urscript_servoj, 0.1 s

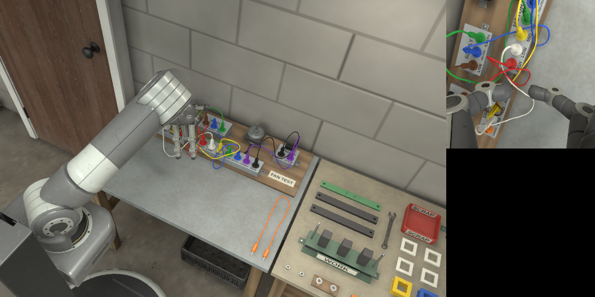R joints 36 51 50 104 122 -58 52, 668 -48 160, 23 -21 -95, -94 -31 -16, 22, tips 0 -24 158, 30 125 157, 0 21 160, -30 125 157. Torso joints 843. Base. Camera -219 -559 1289, 59 25 -77, 46 -89 6
servoj([0.6305, 0.8872, 0.8651, 1.8075, 2.1291, -1.0102, 0.8993])
rq_move(219)
set_thumb([0.000, -0.024, 0.158])
set_index([0.030, 0.125, 0.157])
set_middle([0.000, 0.021, 0.160])
set_ring([-0.030, 0.125, 0.157])
set_torso([0.843])
set_base([0.000, 0.000, 0.0000])

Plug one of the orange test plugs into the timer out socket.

servoj([0.7216, 0.8288, 0.8450, 1.9771, 1.8476, -0.8619, 0.9204])
set_index([0.030, 0.125, 0.156])
set_middle([0.000, 0.022, 0.160])
set_ring([-0.030, 0.124, 0.157])
set_base([0.000, 0.000, -0.0003])
